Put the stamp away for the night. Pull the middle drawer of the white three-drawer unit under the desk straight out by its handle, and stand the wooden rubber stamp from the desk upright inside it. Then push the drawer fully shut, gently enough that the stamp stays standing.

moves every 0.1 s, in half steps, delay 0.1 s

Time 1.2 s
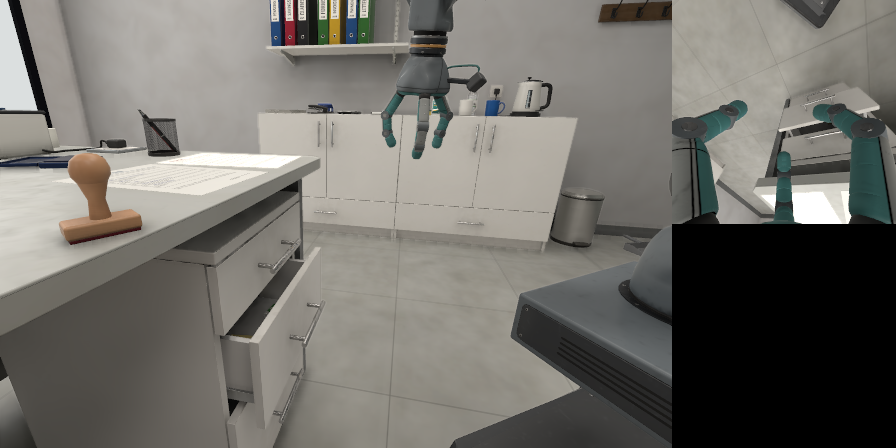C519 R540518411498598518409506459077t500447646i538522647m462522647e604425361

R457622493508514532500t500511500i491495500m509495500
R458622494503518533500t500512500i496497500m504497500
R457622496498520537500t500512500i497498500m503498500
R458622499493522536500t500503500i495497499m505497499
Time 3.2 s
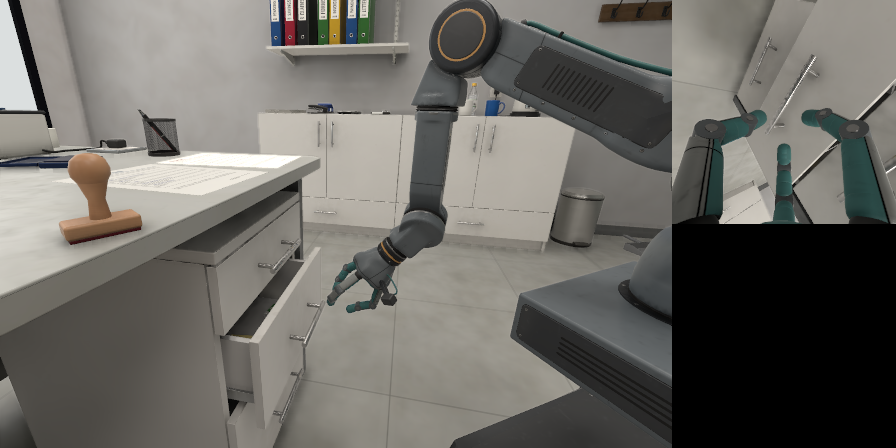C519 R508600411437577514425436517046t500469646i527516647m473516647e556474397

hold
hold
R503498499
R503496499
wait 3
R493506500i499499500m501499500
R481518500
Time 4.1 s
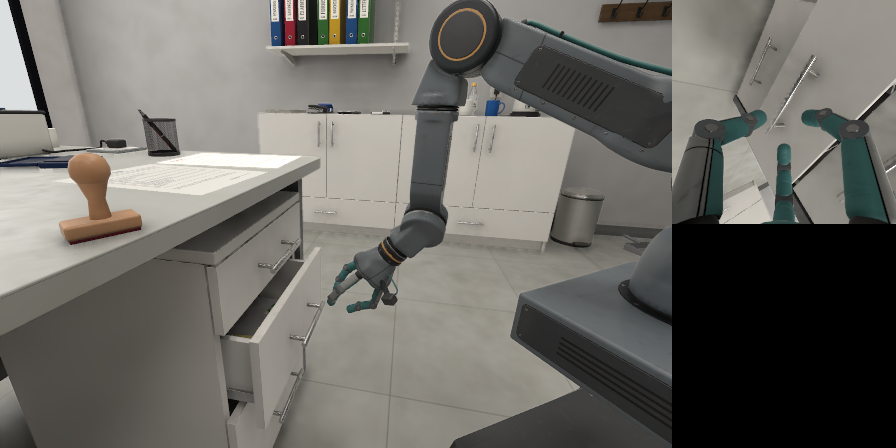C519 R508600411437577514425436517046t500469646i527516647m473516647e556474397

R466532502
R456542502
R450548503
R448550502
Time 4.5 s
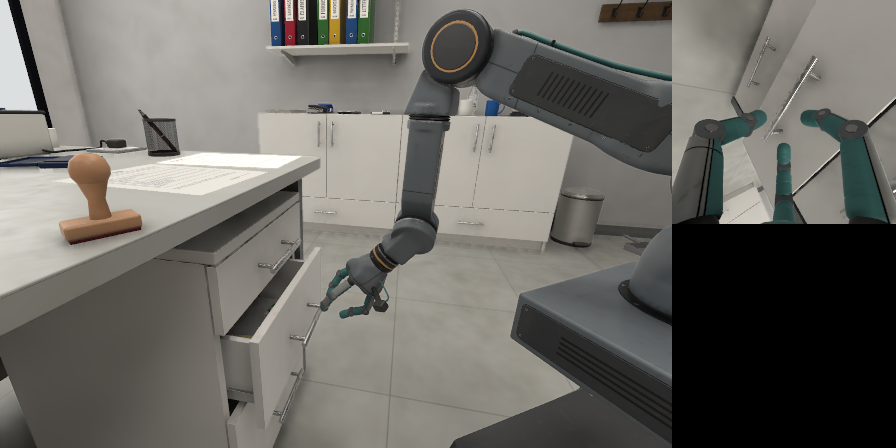C519 R503605411437577514425436517045t500469646i526515647m474515647e552479396

R455546504
R463542505t500505500i495497500m505497500
R472532506
R478526505t500505500i495497500m505497500
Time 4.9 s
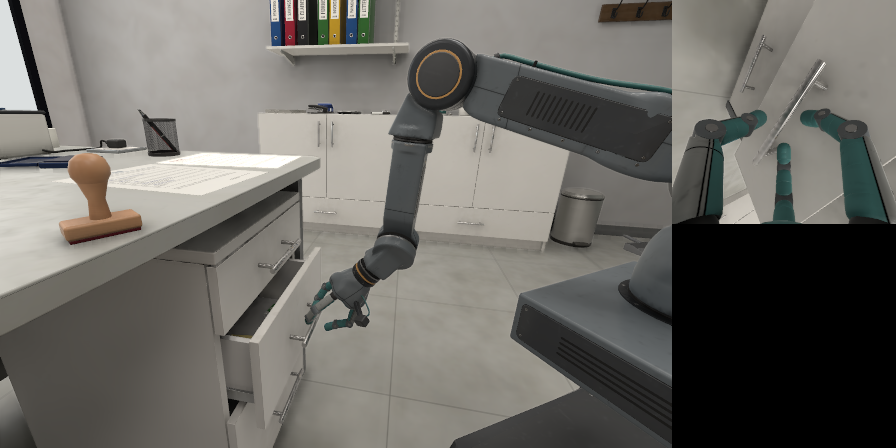C519 R494614412437577514425436517042t500470646i525514647m475514647e547488395

Rt500505500i495497500m505497500
R494506501t500505500i495497500m505497500
Rt500505500i495497500m505497500
Rt500505500i495497500m505497500
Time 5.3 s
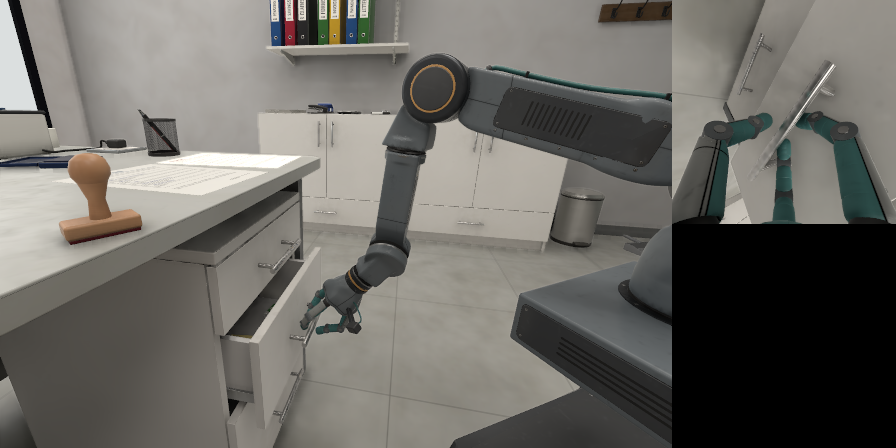C519 R491617413437577514425436516028t500477646i519511647m481511647e546492395

Rt500505500i495497500m505497500
Rt500505500i495497500m505497500
Rt500505500i495497499m505497499
Rt500505500i495497499m505497499
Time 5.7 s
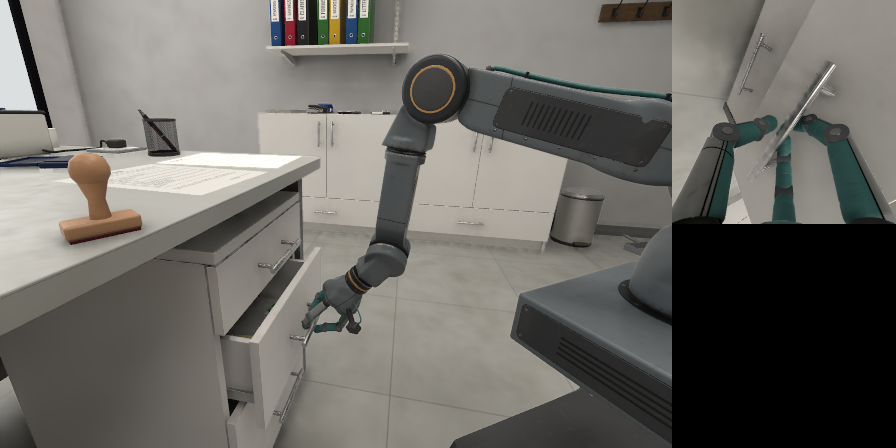C519 R491617413437577514425436517015t500483646i513507647m487507647e546493395

Rt500505500i495497500m505497500
Rt500505500i495497500
Rt500499500i495497500m505497500
Rt500502499i497498498m503498498
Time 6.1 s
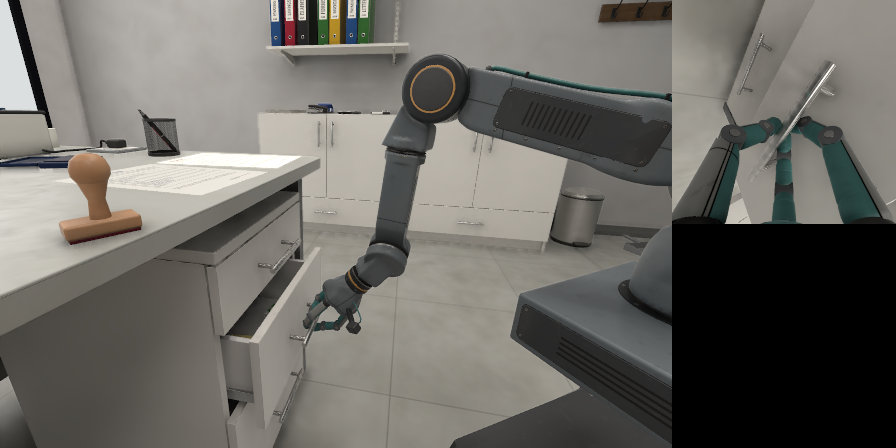C519 R491617413437577514425436516006t500488647i509505648m491506648e546492395

Rt500513493i484490489m516490489
R504498500t500524486i472484476m528484476
R507496500t500529480i466480467m534480467
R511494498
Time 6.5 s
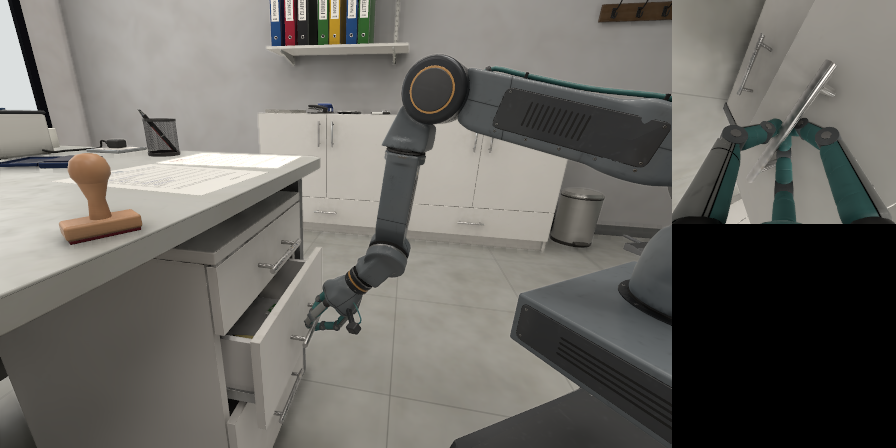C519 R492618413437577514425436517000t500491646i505503645m495503645e546493395

R514494497i468482469m532482469
R519494496
R522494495
R528494494
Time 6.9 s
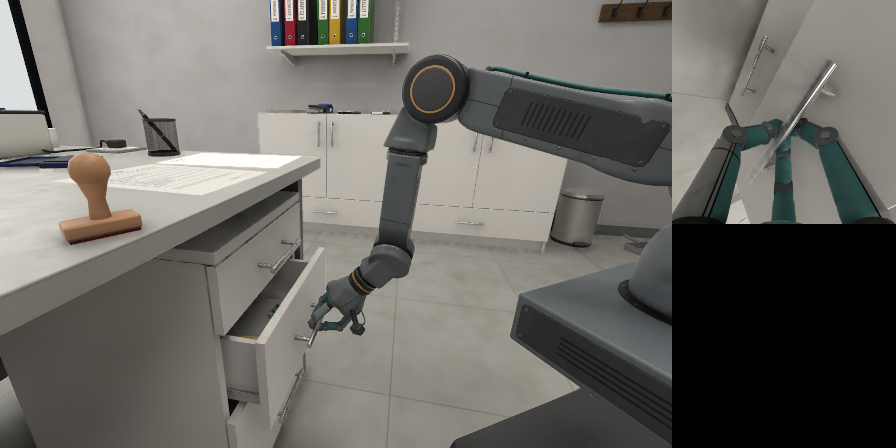C519 R494618412437577514425436517000t500491645i505502645m495502645e546492396

R533494493
R539494492
R541494491
R544494491
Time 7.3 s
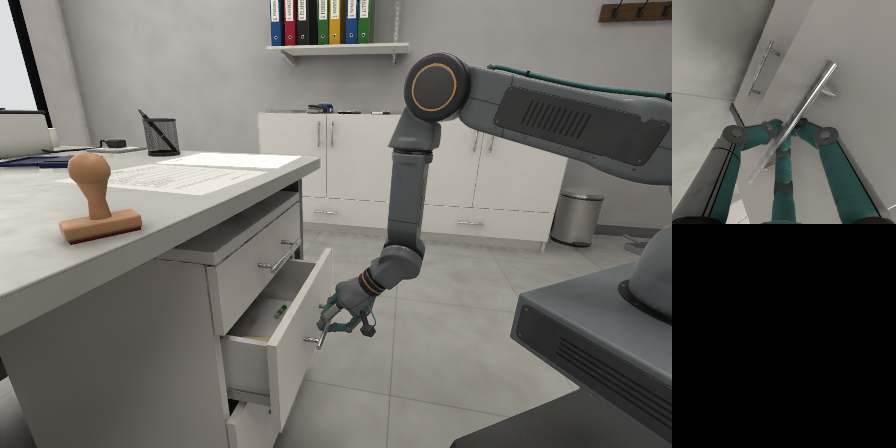C519 R499618411437577514425436517000t500491645i505502645m495502645e547492397

R550494489
R555494488
R559494486
R562494485
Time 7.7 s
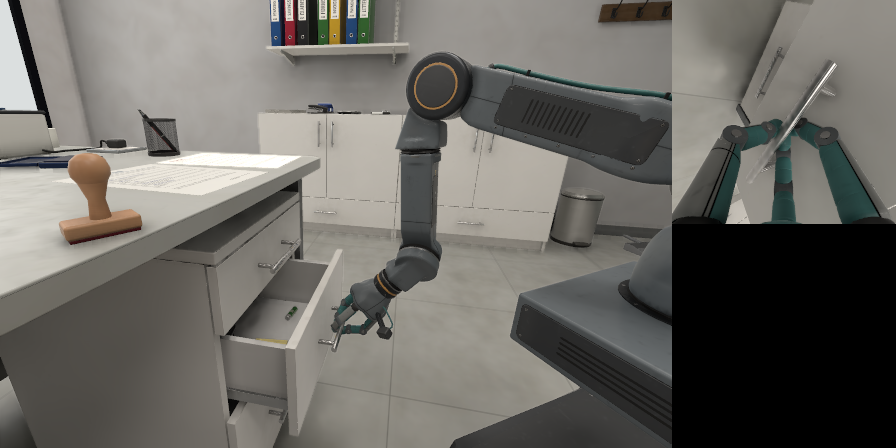C519 R508618409437576514425436517000t500491645i505502645m495502645e549491399

R565494485
R567494484
R566494486
R564494486
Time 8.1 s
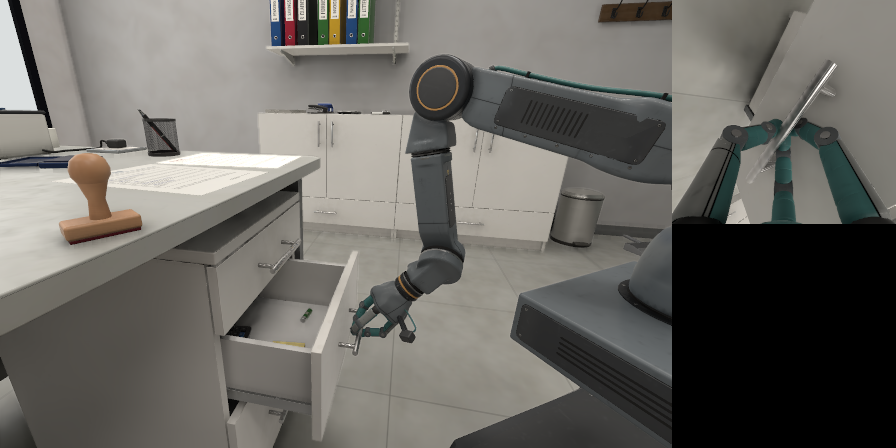C519 R518618407437576514425436517000t500491645i505502645m495502645e551491402

R561494487
R555494488
R553494489m531483470
R547494490
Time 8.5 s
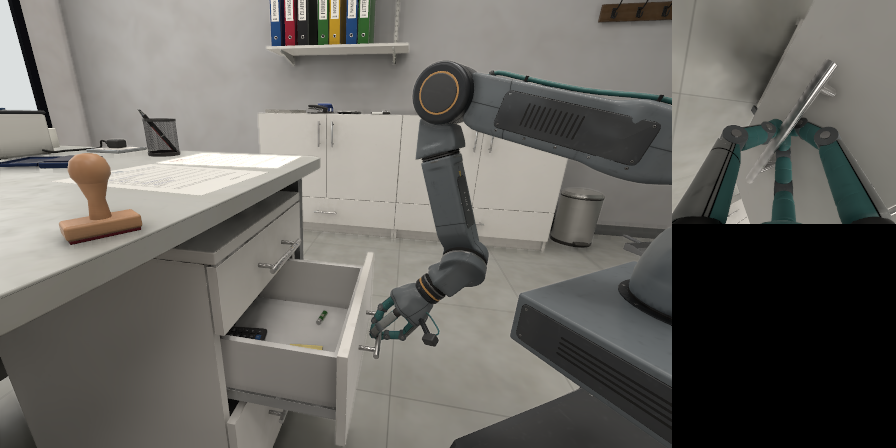C519 R528618404437577514425436517000t500491645i505502645m495502645e554493407

R543494489
R537494491
R533494493
R530494494
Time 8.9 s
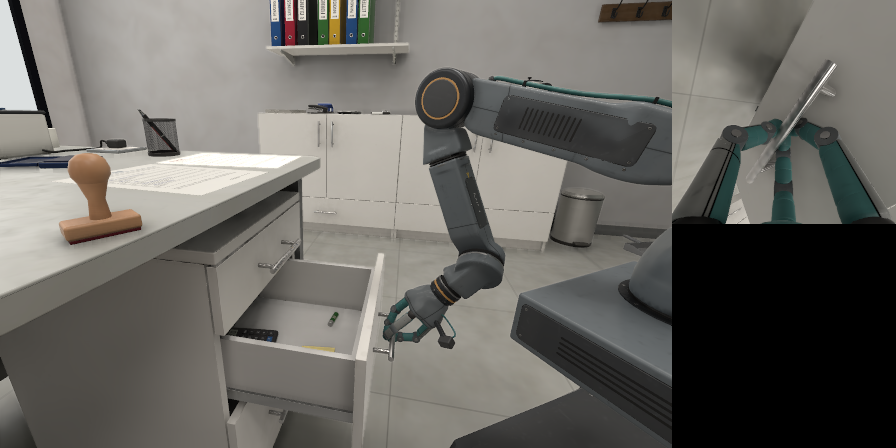C519 R535618403437576514425436517000t500491645i505502645m495502645e556495411

R528494494t500526481i469483470
R522494495t500516489i479489482m521489482
R517494496t500495498i502502497m498502497
R511494498t500481501i519512502m481512502
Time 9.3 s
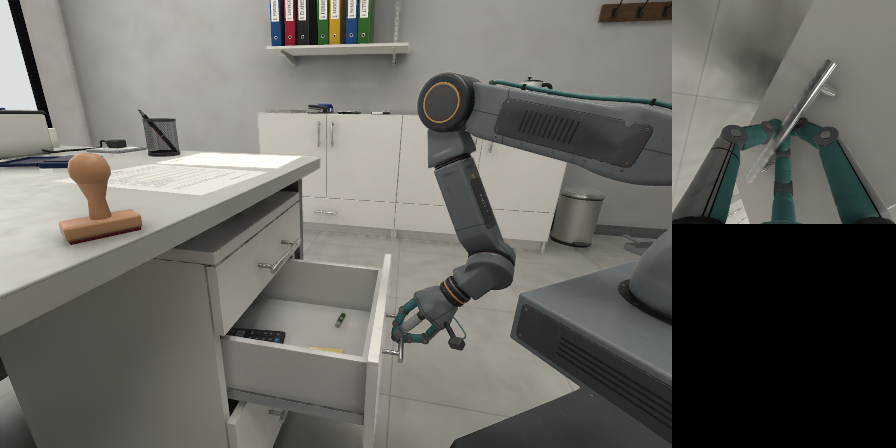C519 R539618402437576514425436517000t500490645i505502645m495502644e558497413

Rt500479502i521514503m479513503
Rt500483502
Rt500494500
Rm497502500
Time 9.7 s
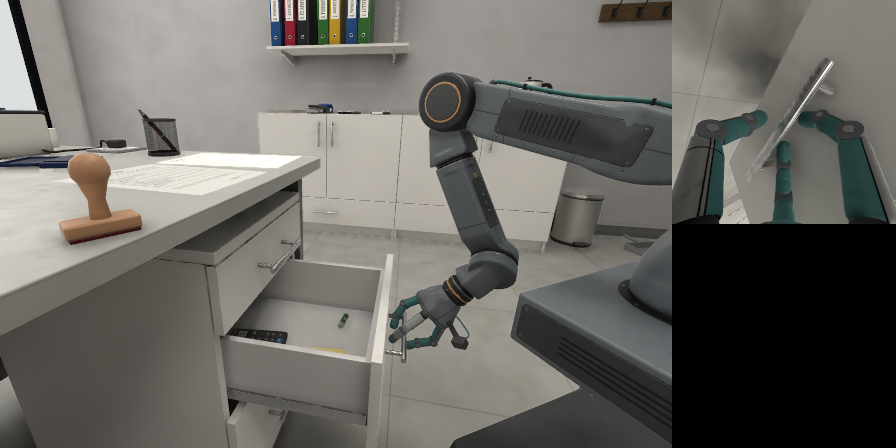C519 R540617402437577514425436517043t500468647i525514647m475514647e559496414

Rt500501500
R503496499
R511486498499502497500
R520472494496504495500
R532450492494504487500
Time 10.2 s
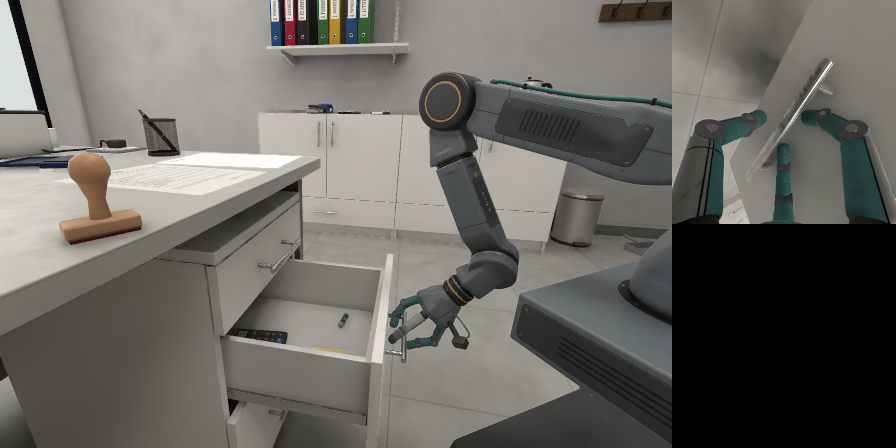C519 R541617402438577514425436517045t500469647i527516647m474515647e559496414

R534432491494502477500t500495500i505503500m495503500
R526410489496498466500t500493500i506503500m493504500
R514394485499494461500
R501378484501492465500m497502500
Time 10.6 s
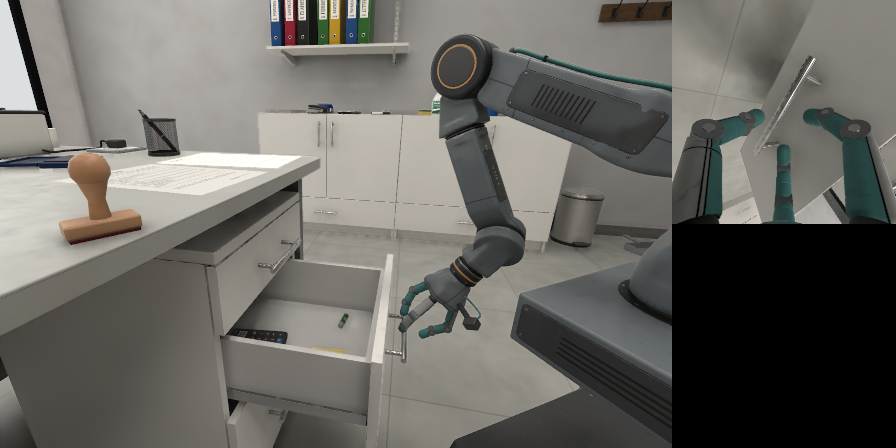C519 R546607400447584512418446520053t500465647i530518647m470517647e562479409

R489368483506490473500
R483362482508490481500
R480362482510490488500
R480362482512492493500
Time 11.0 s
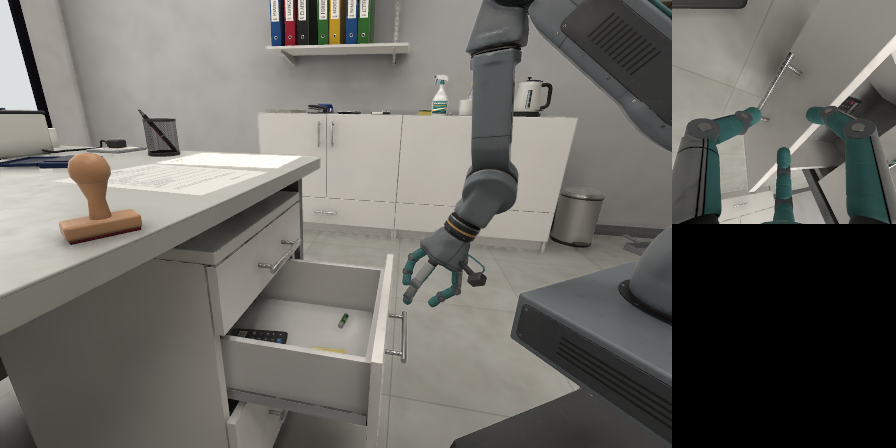C519 R546585398462592512409461514059t500462647i533519647m467519647e572449388

R478364483511492498500
R474364481512492500500
R473366480512492500500
R467368474510492499500
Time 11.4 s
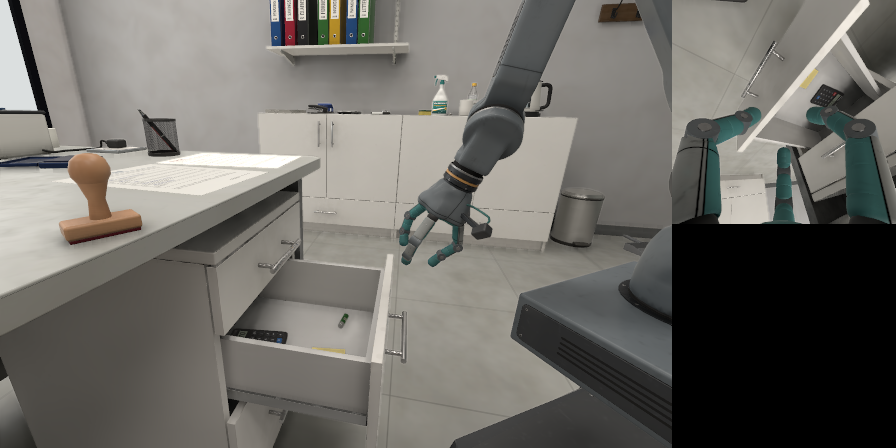C519 R542561395464592517408462506059t500462647i533519647m467519647e591431369

R462372471507492500500
R455376463506492499500
R450380460504492500500
R442384457504492498500
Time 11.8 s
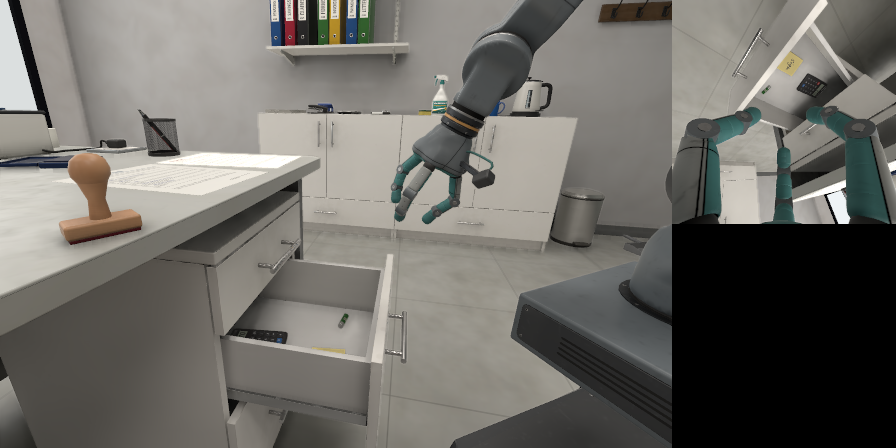C519 R535539390463591521407462500059t500462647i533519647m467519647e608424356

R437388454500492496500
R428396449497492493500
R423404443495492492500
R414414437494492491500
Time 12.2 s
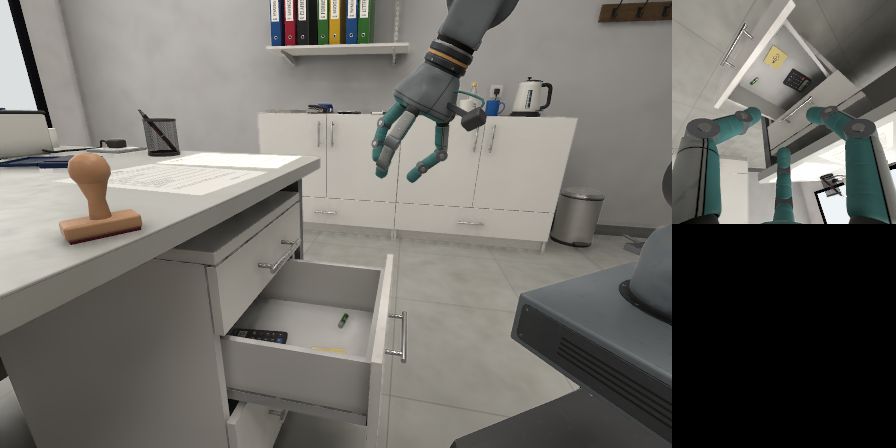C519 R524519382464591520407465495059t500462647i533519647m467519647e613423351

R409422434494492491500
R403432432492494490500
R400440430492496487500
R396452425490498486500
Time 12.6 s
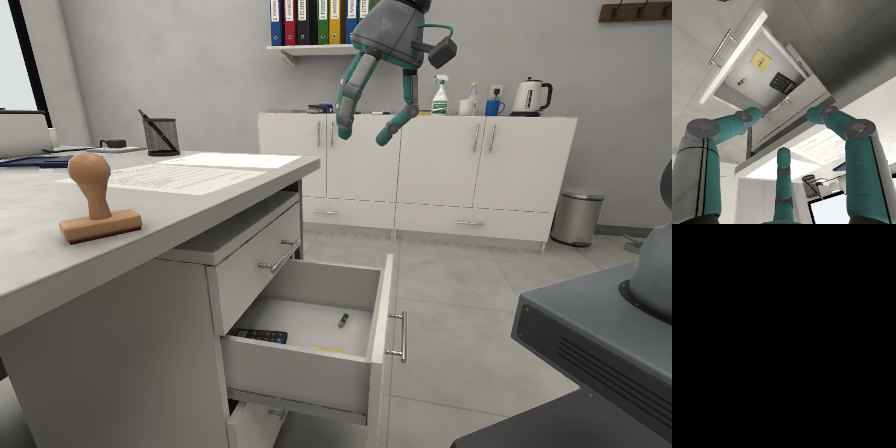C519 R509505370469594516405470492059t500462647i533519647m467519647e603425350

R394460424487498487500
R393470423486500489500
R391478422485500490500
R391486422485502493500
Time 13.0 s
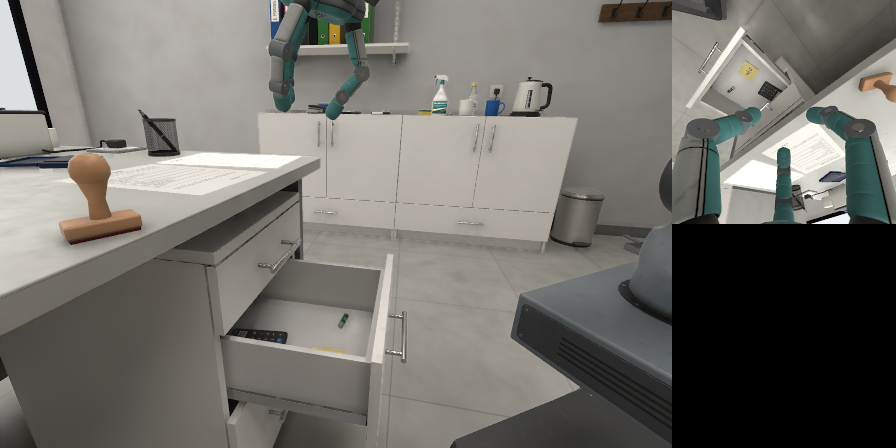C519 R490497357477597509403478493059t500462647i533519647m467519647e583432349

R394492424486502496500
R405498434487500501500
R418502442490498508500
R437502457493496510500
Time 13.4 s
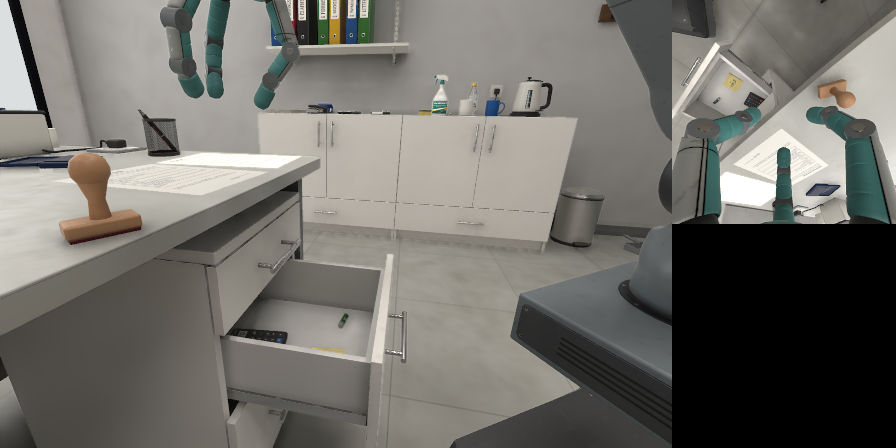C519 R472496343481598502402481495059t500462647i533519647m467519647e562447345

R454500468496496509500
R474500481
hold
hold
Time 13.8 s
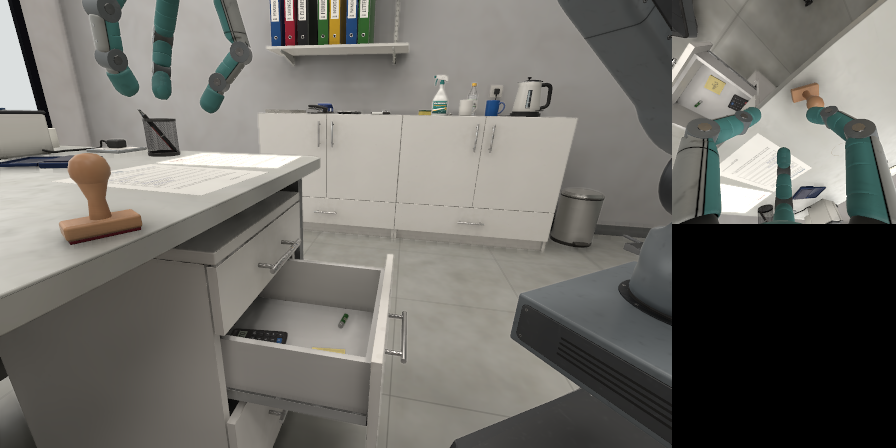C519 R463496336477597498403477494059t500462647i533519647m467519647e553455342

hold
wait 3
R502496504
hold
hold
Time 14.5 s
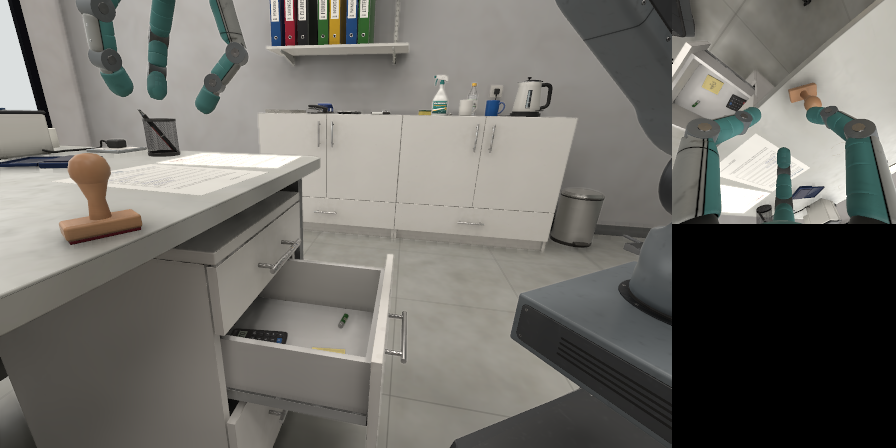C519 R462496336476597498403476494059t500462647i533519647m467519647e553455342

R502498501
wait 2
R492504495501500503500t500502500i497498499m503499500
R480512487t500506499i491495498m508496498
R463524476500498507500t500502499i497498499m503499499
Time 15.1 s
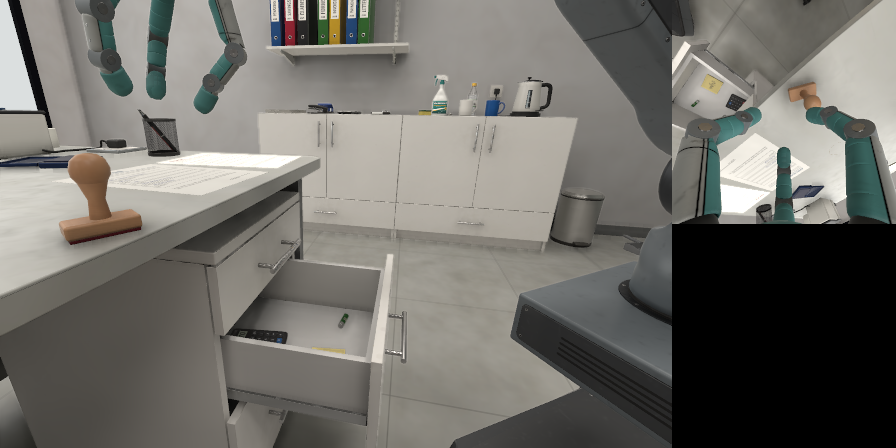C519 R461497336475597498403475494056t500463647i531518647m468518647e553455342

R450534470498496511500t500507499i492496498m508495498
R447544468499494513500t500501500i499499500m501499500
R449552472499494513500t500506499i493496498m507496498
R462554482500496512500t500498501i504502501m497502501
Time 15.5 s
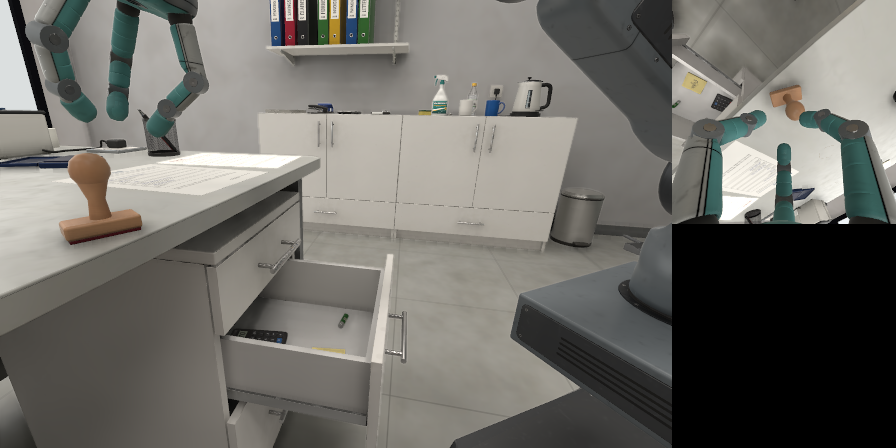C519 R453503331470595497405470491043t500469646i525514645m475515645e548462340

R472550491t500503501i498499502m501499502
R481542497500500504500t500503501m501499502
R487534499
R493520500t500505500i495497500m505497500
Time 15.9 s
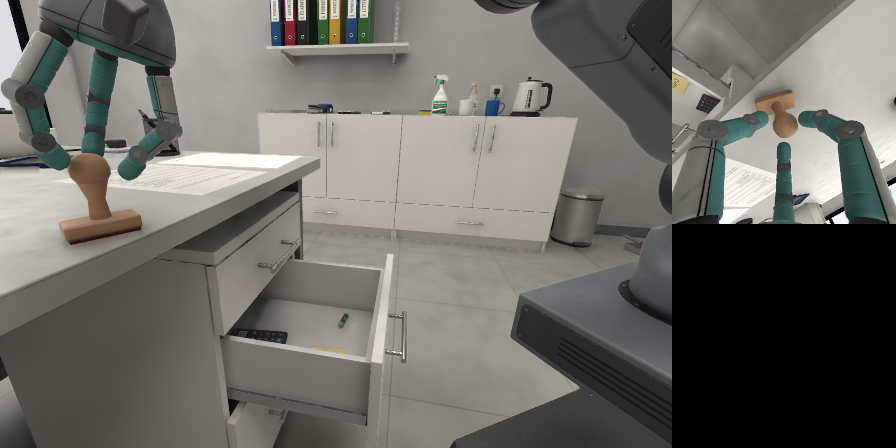C519 R447512329466594497406466490039t500472647i523513647m476514647e546464339

Rt500505500i495497500m505497500
Rt500505500i495497500m505497500
R502498501t500505500m505497500
Rt500505500i499500499m500500499
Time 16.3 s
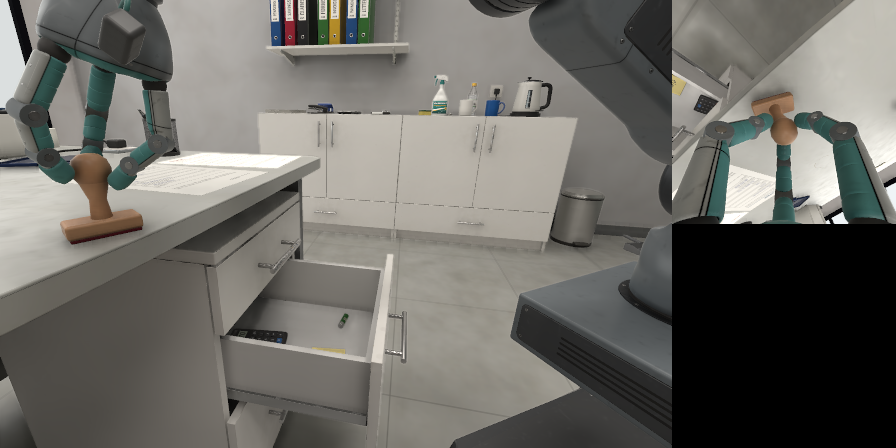C519 R447514329466594497406466490029t500478647i520511648m480511647e546465339

Rt500501500i497499499m502499499
Rt500504498i491495496m509496496
Rt500508496i485492493m515492494
Rt500512494i482490491m518490491
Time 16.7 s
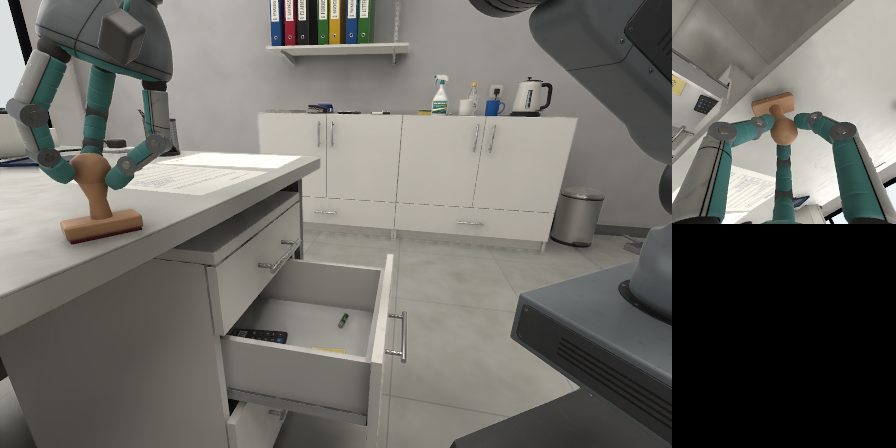C519 R447514329466594497406466490026t500479647i519510647m481511647e546465339

Rt500511495m517491492
hold
R502494501
R506482502
R513468501
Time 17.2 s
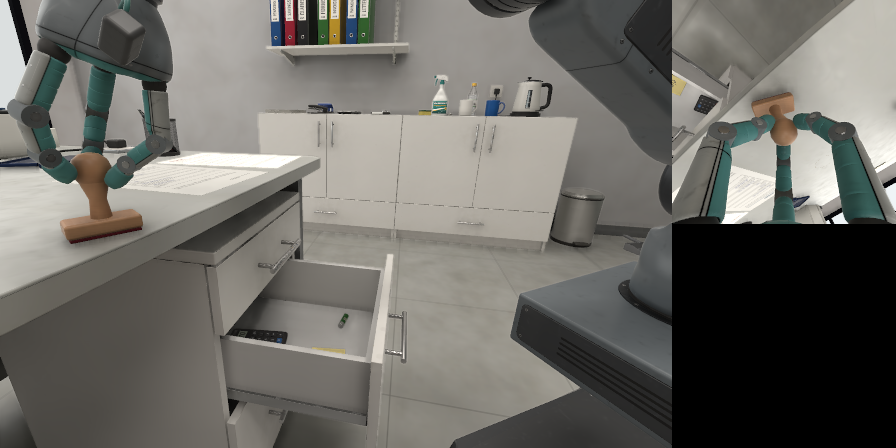C519 R447514329466594497406466491025t500480646i518510647m481510647e546465339

R526448507
R538434518500502500500
R557436541500506500500
R572446566500510500500
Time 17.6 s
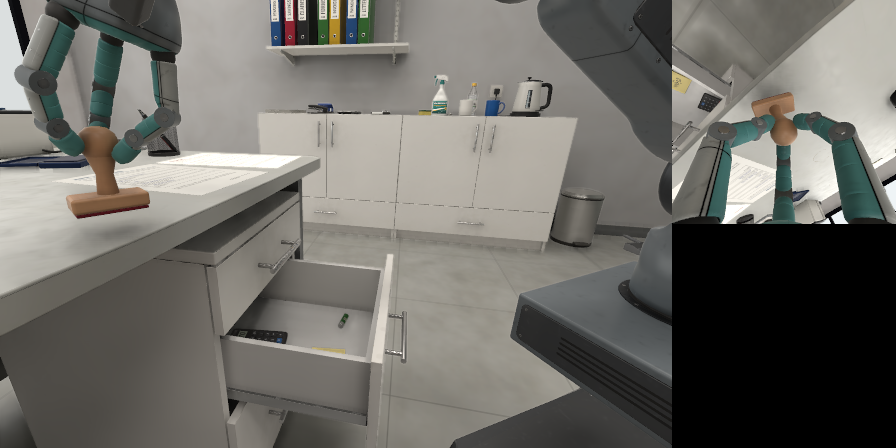C519 R450507330466594497406466491025t500480646i518510647m481510647e549461340

R583466585500514500500
R586484596500516500500
R586494599500518500500
R587498602500518500500
